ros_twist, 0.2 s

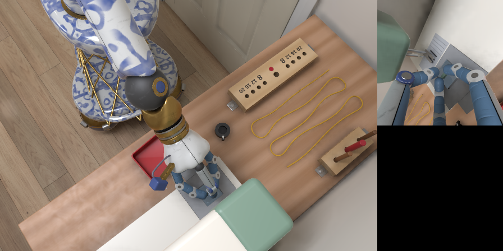R 703 90 103, 71 19 -68, -65 -18 -74, 12, tips 0 -11 145, 15 6 146, -15 6 146. Base. Camera 754 21 747, -29 12 -95, 38 92 0

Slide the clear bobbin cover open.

twist: {linear: {x: -0.001, y: -0.005, z: 0.037}, angular: {x: 0.00, y: 0.00, z: 0.00}}
gripper: {position: 0.000}
thumb: {thumb_x: 0.000, thumb_y: 0.000, thumb_z: 0.000}
index: {index_x: 0.000, index_y: 0.000, index_z: 0.000}
middle: {middle_x: 0.000, middle_y: 0.000, middle_z: 0.000}
cmd_vel: {linear: {x: 0.000, y: 0.000}, angular: {z: 0.00}}
